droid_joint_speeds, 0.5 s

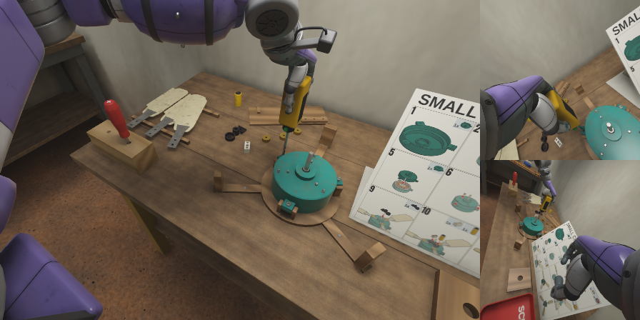R joints 101 75 -43 99 108 -88 -26, 462 -332 323, 1 0 -100, 61 79 1, 16, tips 17 25 106, 17 69 108, 6 44 74, -10 40 66. L joints 136 49 -106 105 70 -62 62, 580 171 221, -1 -4 -100, -100 3 1, 36, tips 15 -20 125, 21 -71 126, 4 -71 125, -12 -67 122. Torso joints 412. Base. Head 32 47. Camera 160 43 492, 58 36 -73, 53 -85 0

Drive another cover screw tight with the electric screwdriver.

[0.00, 0.00, 0.00, 0.00, 0.00, 0.00, 0.00, 0.83, 0.000, 0.000, 0.000, 0.000, 0.000, 0.000, 0.000, 0.000, 0.000, 0.000, 0.000, 0.000, -0.34, 0.01, 0.40, -0.62, 1.32, 0.05, -2.70, 0.78, 0.000, 0.000, 0.000, 0.000, 0.000, 0.000, 0.000, 0.000, 0.000, 0.000, 0.000, 0.000, -0.001, 0.000, 0.000, 0.000, 0.00, 0.00]
